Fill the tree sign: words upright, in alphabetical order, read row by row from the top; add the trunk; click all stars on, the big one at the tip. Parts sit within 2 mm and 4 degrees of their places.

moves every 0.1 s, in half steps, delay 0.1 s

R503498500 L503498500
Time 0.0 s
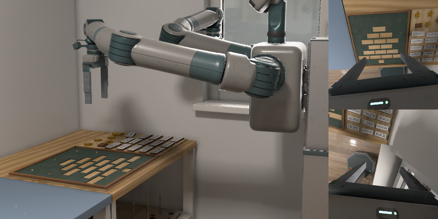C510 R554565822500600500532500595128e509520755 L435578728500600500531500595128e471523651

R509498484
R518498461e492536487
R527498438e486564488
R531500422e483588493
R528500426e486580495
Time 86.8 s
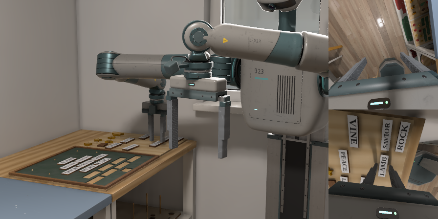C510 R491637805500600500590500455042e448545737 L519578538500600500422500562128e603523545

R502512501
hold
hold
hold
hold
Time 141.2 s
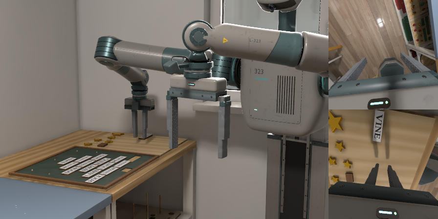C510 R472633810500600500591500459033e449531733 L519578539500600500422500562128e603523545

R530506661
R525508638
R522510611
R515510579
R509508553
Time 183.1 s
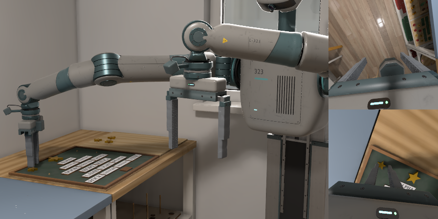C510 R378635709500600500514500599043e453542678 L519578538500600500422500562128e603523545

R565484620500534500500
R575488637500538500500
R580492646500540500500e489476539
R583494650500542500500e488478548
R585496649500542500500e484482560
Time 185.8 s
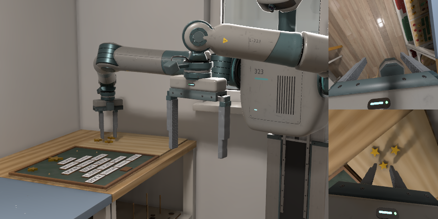C510 R435635817500600500593500538048e449537739 L519578538500600500422500562128e603523545

R502520504
R502520504
R503518502500500500500
R502514501
hold
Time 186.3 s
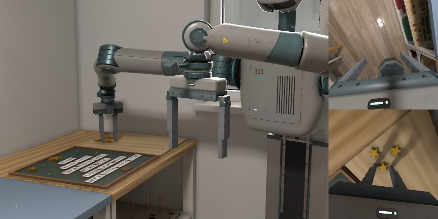C510 R435639817500600500593500537048e449539740 L519578538500600500422500562128e603523545

hold
R503500500
hold
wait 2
R503498500500500500485
hold
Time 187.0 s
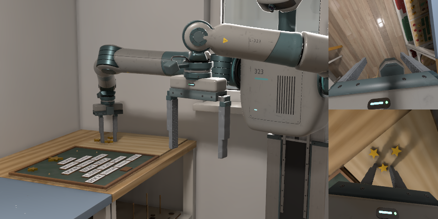C510 R435640817500600500593500537048e449539741 L519578538500600500422500562128e603523545

hold
hold
R502494501
R502486501500500500497
R501478498
R492470487500508500500
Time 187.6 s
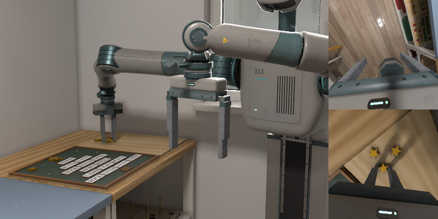C510 R435639817500600500593500537035e449539741 L519578538500600500422500562128e603523545

R484466471500516500500
R466466448500528500500
R451470424500540500500
R436478403500552500500
R427484389500560500500e491494403
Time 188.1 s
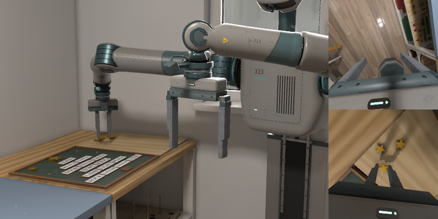C510 R429634809500600500597500522035e448537733 L519578538500600500422500562128e603523545

R421492383500564500500e494500402
R421498380499564502500e497504404
R425504388499562502500e499512416
R433508398499556502500e501516427
R446512417499546502500
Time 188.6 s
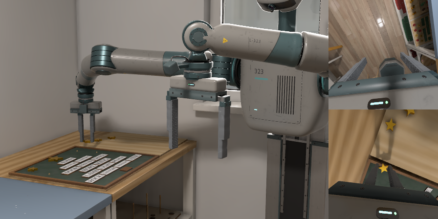C510 R414633787500600500598500480035e446537715 L519578538500600500422500562128e603523545

R459512434500536500500
R472510456500524500500
R484508471500516500500
R492504484499508502500
hold
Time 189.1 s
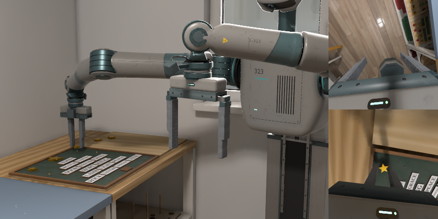C510 R406636776500600501592500460035e447540706 L519578538500600500422500562128e603523545

hold
hold
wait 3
R503502502500502500490
R504508505500504500490
R504510505500504500490
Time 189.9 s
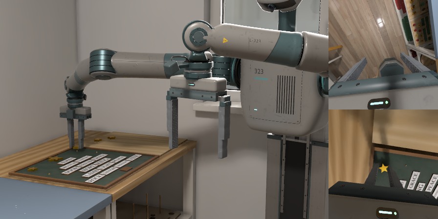C510 R406636775500600500591500459035e447540706 L519578538500600500422500562128e603523545

R502510504
R502508501
R503508500
R503506500
R503504500
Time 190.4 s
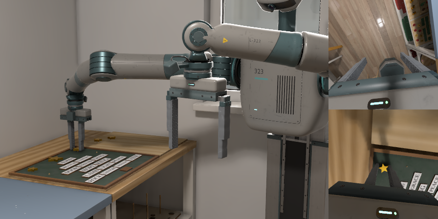C510 R406639776500600500591500458034e446542707 L519578538500600500422500562128e603523545

hold
hold
hold
R503498500500500500510
R503498500500500500508
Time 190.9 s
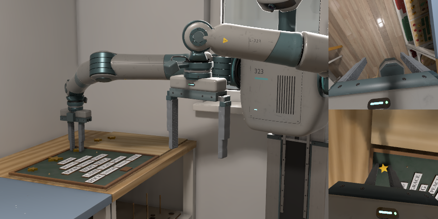C510 R406639776500600500591500458044e446543707 L519578538500600500422500562128e603523545

hold
hold
R503492500
R502484501
R502480501
R503480500
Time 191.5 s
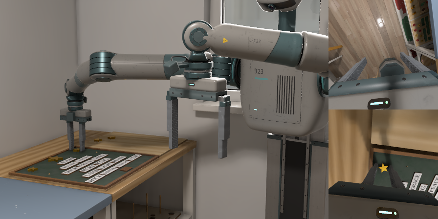C510 R406638776500600500591500458042e446542707 L519578538500600500422500562128e603523545

R503484500
hold
hold
hold
hold
R502496501499500502460
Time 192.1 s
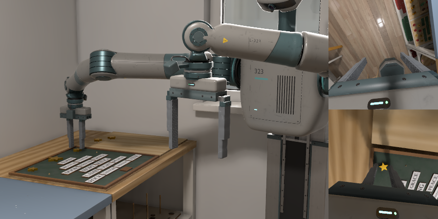C510 R406636776500600500591500458042e447541706 L519578538500600500422500562128e603523545

R503496500499500502460
R504498501500500500472
R504498501500500500500
R503500500
R504502498
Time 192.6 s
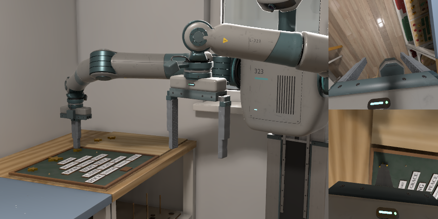C510 R406636776500600500591500458000e447541706 L519578538500600500422500562128e603523545

R504510498
R504516498
R504522498
R503526500e500512503
R503530500
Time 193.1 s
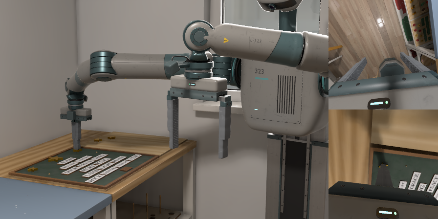C510 R406638775499600500591501458000e446542706 L519578538500600500422500562128e603523545

hold
R503520500
R503504500
R503494500
R503486500
